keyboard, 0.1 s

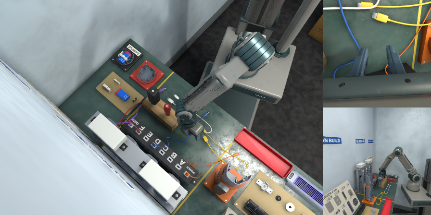R 81 1262 323, 21 95 -23, 70 -31 -65, 32. Camera 1351, -5 94 34, 100 5 0

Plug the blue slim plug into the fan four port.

> d4 f2 w10 i3 l2
